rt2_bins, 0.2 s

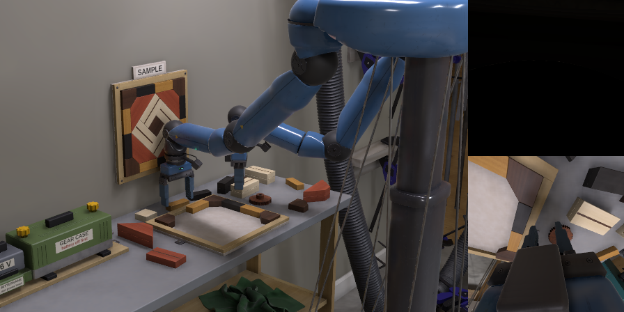R 520 -31 74, 0 -1 -100, 59 -81 1, 36. L 655 120 34, -1 -1 -100, -12 -99 1, 91. Base. Camera -868 1646 852, 61 -73 -30, -76 -64 0

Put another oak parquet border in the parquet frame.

0 128 128 128 128 128 128 156 128 129 124 128 128 128 9 128 128 128
